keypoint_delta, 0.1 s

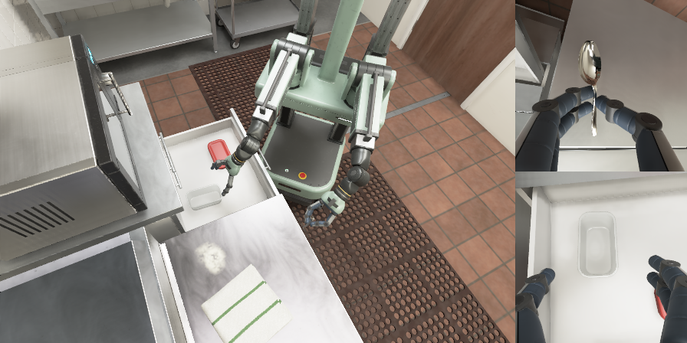R -115 1086 588, -52 83 -18, -36 -2 93, 118, tips 0 -68 145, 12 67 146, -12 67 146. L 258 1012 368, -59 64 -50, 67 3 -74, 1, tips 0 1 142, 12 -15 148, -12 -18 147. Camera 1239, 4 86 50, 100 -5 0

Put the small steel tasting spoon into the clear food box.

R476495534565529516491502483t500499500i500500500m500501500 L464512533483505525493505521t500498498i500502499m500502499
